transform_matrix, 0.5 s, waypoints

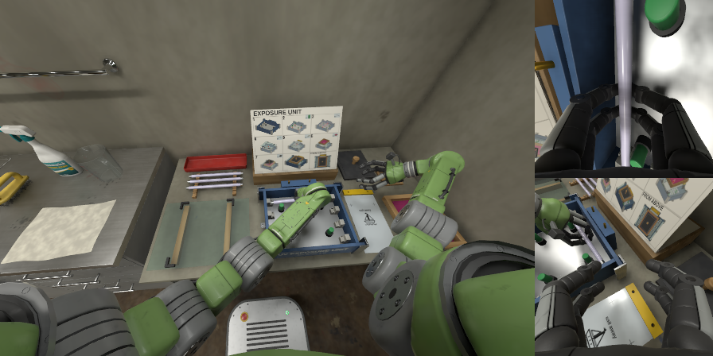R 565 -456 170, 38 66 -64, 86 -50 0, 62, tips 18 -39 146, 18 39 147, -18 39 147, -18 -39 147. L 552 -201 38, 50 0 -87, -87 0 -50, 0, tips 19 8 144, 18 -4 143, -18 -6 143, -18 6 143. Base. Camera 110 -10 764, 63 -5 -78, -8 -100 0
right matrix: 0.323 0.865 0.384 0.565 0.555 -0.502 0.663 -0.456 0.766 -0.001 -0.643 0.170; gripper: 0.062; thumb: 0.018 -0.039 0.146; index: 0.018 0.039 0.147; middle: -0.018 0.039 0.147; ring: -0.018 -0.039 0.147
left matrix: 0.003 -0.868 0.496 0.552 -1.000 -0.001 0.004 -0.201 -0.003 -0.496 -0.868 0.038; gripper: 0.000; thumb: 0.019 0.008 0.144; index: 0.018 -0.004 0.143; middle: -0.018 -0.006 0.143; ring: -0.018 0.006 0.143
base: 0.000 0.000 0.000

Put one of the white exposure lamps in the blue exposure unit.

right matrix: 0.323 0.865 0.384 0.564 0.555 -0.502 0.663 -0.456 0.766 -0.001 -0.643 0.170; thumb: 0.018 -0.038 0.146; index: 0.018 0.039 0.146
left matrix: 0.003 -0.865 0.502 0.551 -1.000 -0.002 0.003 -0.201 -0.001 -0.502 -0.865 0.042; gripper: 0.012; thumb: 0.019 0.014 0.146; index: 0.018 -0.014 0.146; middle: -0.018 -0.014 0.147; ring: -0.018 0.014 0.147
